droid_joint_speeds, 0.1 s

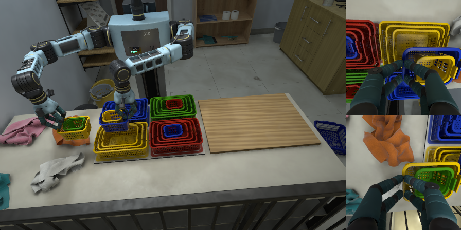R joints 94 58 -87 75 95 -94 -72, 544 -371 186, 2 9 -100, 0 100 9, 0, tips 19 -6 130, 19 7 130, -19 7 130, -19 -6 130. L joints 98 -2 -93 60 -80 87 -28, 515 -72 183, 1 -7 -100, 0 -100 7, 0, tips 19 7 129, 19 -7 130, -19 -7 130, -19 7 130. Torso joints 671. Base. Camera 1191 114 806, -72 2 -70, 7 100 -5

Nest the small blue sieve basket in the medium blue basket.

[-0.02, -0.12, 0.02, 0.22, 0.01, 0.03, 0.34, 1.00, 0.000, 0.000, 0.000, 0.000, 0.000, 0.000, 0.000, 0.000, 0.000, 0.000, 0.000, 0.000, 0.13, 0.31, 0.00, 1.09, 0.05, -0.12, 0.77, 1.00, 0.000, 0.000, 0.000, 0.000, 0.000, 0.000, 0.000, 0.000, 0.000, 0.000, 0.000, 0.000, 0.000, 0.000, 0.000, 0.00]
